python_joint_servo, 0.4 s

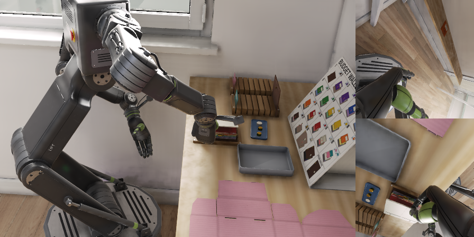R joints 67 107 -107 120 -57 30 -69, 307 -359 860, 62 75 -25, -21 -15 -97, 0, tips 15 42 124, 16 53 125, 6 46 63, -10 43 56, -22 42 51. L joints -19 9 -19 81 67 -59 33, 175 -23 607, -40 -91 -8, -52 16 84, 96, tips 15 12 123, 21 -106 124, 4 -106 125, -13 -107 122, -28 -104 102. Torso joints 409. Base. Camera -338 -1427 1616, 37 78 -51, 91 -41 3
right.servo_j([1.170, 1.859, -1.860, 2.090, -0.989, 0.527, -1.200])
right.gripper.move(0.000)
right.move_thumb(0.015, 0.042, 0.124)
right.move_index(0.016, 0.053, 0.125)
right.move_middle(0.006, 0.046, 0.063)
right.move_ring(-0.010, 0.043, 0.056)
right.move_little(-0.022, 0.042, 0.051)
left.servo_j([-0.332, 0.148, -0.329, 1.420, 1.170, -1.028, 0.574])
left.gripper.move(0.096)
left.move_thumb(0.015, 0.012, 0.123)
left.move_index(0.021, -0.106, 0.124)
left.move_middle(0.004, -0.106, 0.125)
left.move_ring(-0.013, -0.107, 0.122)
left.move_little(-0.028, -0.104, 0.102)
torso.move(0.409)
base.move(0.000, 0.000, 0.000)

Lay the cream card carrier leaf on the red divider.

right.servo_j([1.097, 1.807, -1.780, 2.143, -1.154, 0.475, -0.962])
right.move_thumb(0.017, 0.054, 0.120)
right.move_index(0.019, 0.041, 0.121)
right.move_middle(0.006, 0.045, 0.064)
right.move_little(-0.021, 0.042, 0.051)
